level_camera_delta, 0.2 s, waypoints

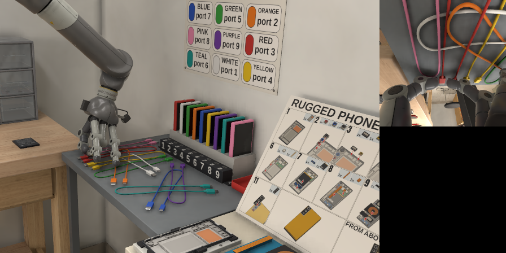R -289 459 1205, -28 91 -30, 59 -9 -80, 16, tips 0 -21 158, 30 125 157, 0 18 160, -30 125 157. Base. Camera 473, 1 29 96, 100 -4 0

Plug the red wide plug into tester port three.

R501506499500500500501t500500500i500501500m500500500r500500500 B500500500
